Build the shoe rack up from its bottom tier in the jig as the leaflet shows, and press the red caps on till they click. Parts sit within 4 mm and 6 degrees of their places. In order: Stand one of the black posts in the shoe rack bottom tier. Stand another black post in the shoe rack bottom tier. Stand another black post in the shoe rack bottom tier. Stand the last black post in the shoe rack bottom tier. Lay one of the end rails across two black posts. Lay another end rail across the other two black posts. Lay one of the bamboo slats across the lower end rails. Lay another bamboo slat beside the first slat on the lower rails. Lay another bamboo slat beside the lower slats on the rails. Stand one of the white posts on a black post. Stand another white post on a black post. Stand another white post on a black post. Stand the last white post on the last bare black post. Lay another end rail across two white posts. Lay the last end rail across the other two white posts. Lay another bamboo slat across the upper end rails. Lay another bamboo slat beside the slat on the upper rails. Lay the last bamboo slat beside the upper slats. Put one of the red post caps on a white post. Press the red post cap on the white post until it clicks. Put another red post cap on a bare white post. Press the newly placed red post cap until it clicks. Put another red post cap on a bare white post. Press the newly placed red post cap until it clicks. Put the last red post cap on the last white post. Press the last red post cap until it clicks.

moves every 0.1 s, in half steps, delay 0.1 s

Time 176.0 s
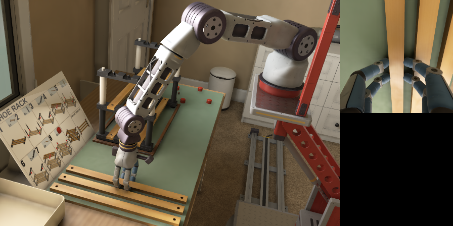C529 R482706491499600500474500403026t519480647i518522646m482521646r482480646e532568518

Ri500474489
Rm500473489r500525489
R500490500t500517493
R500478500
R500454500
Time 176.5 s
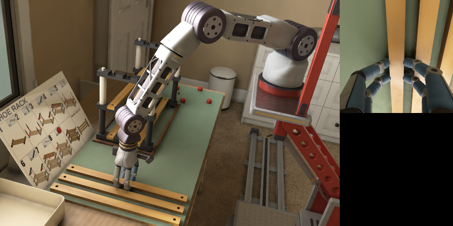C529 R482705491499600500474500403024t519481646i518521646m482521646r482481646e532567518

R500436500500498500500
R499426498
R497426499
R498424501
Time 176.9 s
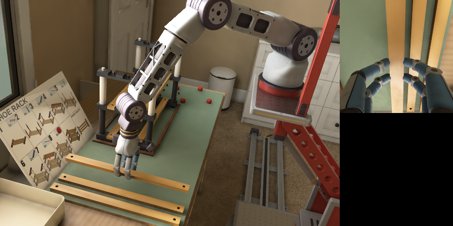C529 R482691491499600500475500403024t519481646i518521646m482521646r482481646e534557519

R500422500
R500424500
R498424501
R498424504500502500500
